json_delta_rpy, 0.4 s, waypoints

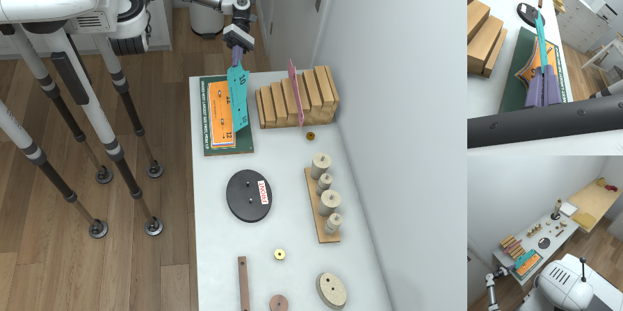R 561 27 111, -17 -95 -25, -72 -5 69, 1. Base. Camera 463 -881 1010, 5 52 -85, 100 -9 1

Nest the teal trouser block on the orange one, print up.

{"arm": {"position": {"x": -39.6, "y": -4.3, "z": -7.3}, "rotation": {"roll": 1.7, "pitch": 28.0, "yaw": 1.4}, "grip": 0.00}}
